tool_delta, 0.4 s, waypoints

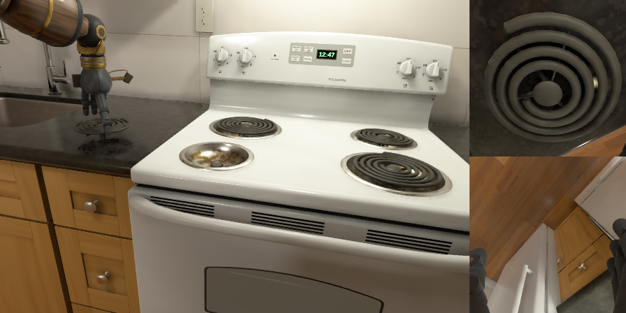R 503 93 144, 0 100 0, -53 0 85, 126, tips 0 -75 145, 23 74 147, 0 74 147, -23 74 147. L -356 254 830, -2 100 3, 52 4 -85, 126, tips 0 94 132, 23 -93 134, 0 -93 134, -23 -93 134. Camera 294, 1 38 93, 100 -3 0

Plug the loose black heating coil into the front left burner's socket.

R500500500 L500500510500500500500t500500500i500500500m500500500r500500500
